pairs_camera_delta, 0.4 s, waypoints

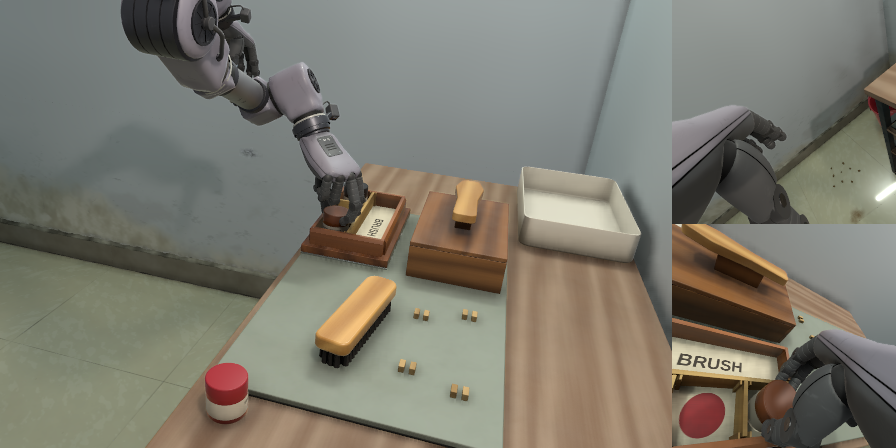R 2 -22 1002, -7 90 42, 69 35 -63, 39, tips 15 18 125, 23 73 125, 5 73 125, -12 43 56, -28 40 51. L -214 -322 1277, -7 90 42, -35 37 -86, 96, tips 15 12 123, 26 -105 124, 5 -106 125, -16 -106 122, -40 -102 103. Base. Camera 479, 7 -90 -42

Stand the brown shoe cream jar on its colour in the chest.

R: grip=+2 thumb thumb_x=+0 thumb_y=-1 thumb_z=+0 index index_x=+0 index_y=+1 index_z=+0 middle middle_x=+0 middle_y=+1 middle_z=+0 ring ring_x=+0 ring_y=+0 ring_z=+0 little little_x=+0 little_y=-1 little_z=+0 | L: position x=+0 y=+0 z=+0 | base forward=+0 left=+0 turn_left=+0.0
